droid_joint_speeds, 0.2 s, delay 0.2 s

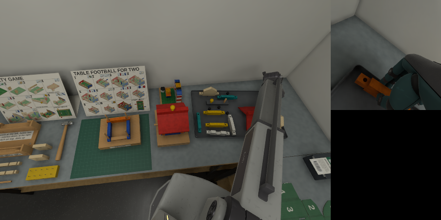R joints 3 77 321 -36 -61 73, 895 -124 47, 0 0 -100, 47 -88 0, 13, tips 14 32 122, 23 59 122, 6 60 122, -8 28 65, -17 31 57. Torso joints 713. Base. Head 29 59. Camera 14 204 896, 45 25 -86, 48 -88 0

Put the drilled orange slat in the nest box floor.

[0.00, 0.26, -0.079, 0.07, -0.21, -0.16, 1.00, 0.000, 0.000, 0.000, 0.000, 0.000, 0.000, 0.000, 0.000, 0.000, 0.000, 0.000, 0.000, 0.000, 0.000, 0.000, 0.000, 0.000, 0.000, 0.00, 0.00, 0.00]
